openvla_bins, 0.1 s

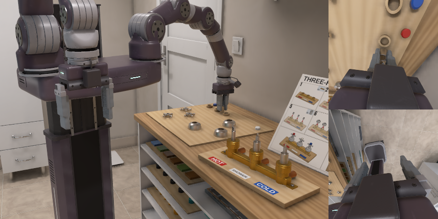R -173 19 745, 0 96 29, -77 19 -61, 94. L 281 -8 1609, 0 96 28, 90 -12 42, 21. Base. Camera 491, -1 -96 -29

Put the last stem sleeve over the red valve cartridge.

128 128 128 128 128 128 255 127 119 115 128 136 131 0 128 128 128
